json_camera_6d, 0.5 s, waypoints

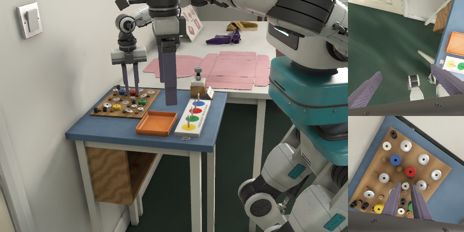R -163 -100 1367, 4 89 45, 98 -12 16, 26. L -14 -66 810, 4 89 45, -12 -44 89, 128. Base. Camera 561, -4 -89 -45
{"right": {"position": [-0.163, -0.100, 1.367], "rotation": [-0.196, -0.434, 0.879, 0.980, -0.124, 0.157], "gripper": 0.026}, "left": {"position": [-0.014, -0.066, 0.810], "rotation": [-0.992, 0.093, -0.088, -0.120, -0.440, 0.890], "gripper": 0.128}, "base": [0.000, 0.000, 0.000]}

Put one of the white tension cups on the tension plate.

{"right": {"position": [-0.163, -0.079, 1.376], "rotation": [-0.198, -0.433, 0.879, 0.979, -0.124, 0.159], "gripper": 0.026}, "left": {"position": [-0.014, -0.066, 0.810], "rotation": [-0.992, 0.093, -0.088, -0.120, -0.440, 0.890], "gripper": 0.128}, "base": [0.000, 0.000, 0.000]}
